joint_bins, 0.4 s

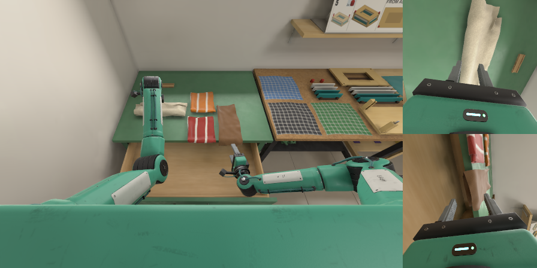R joints 44 42 -109 107 -42 -71 28, 511 -164 788, 93 13 -34, 34 0 94, 68. L joints 38 -11 12 70 -25 -87 83, 754 253 875, 30 18 -94, 95 0 31, 40. Torso joints 724. Base. Head 0 55. Camera 128 -1 1504, 57 0 -82, 0 -100 0

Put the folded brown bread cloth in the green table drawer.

129 127 129 125 130 130 128 158 128 128 128 128 128 128 128 92 128 128 128 128 128 128
